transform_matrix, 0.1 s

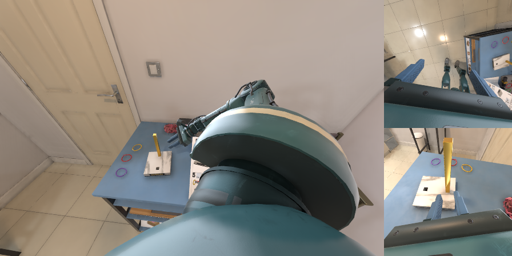R 434 -441 115, 64 51 -58, 71 -67 19, 28. L 527 218 500, 0 0 -100, 0 -100 0, 110. Base. Head -59 40. Camera 73 -73 644, 39 -66 -64, -86 -51 0
right matrix: 0.295 0.714 0.635 0.434 0.538 -0.674 0.506 -0.441 0.789 0.192 -0.583 0.115; gripper: 0.028
left matrix: 1.000 0.001 0.000 0.527 0.001 -1.000 0.000 0.218 0.000 0.000 -1.000 0.500; gripper: 0.110
base: 0.000 0.000 0.000
head: -1.034 0.691

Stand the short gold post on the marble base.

right matrix: 0.280 0.773 0.569 0.419 0.671 -0.582 0.460 -0.457 0.687 0.253 -0.681 0.110
head: -1.031 0.691
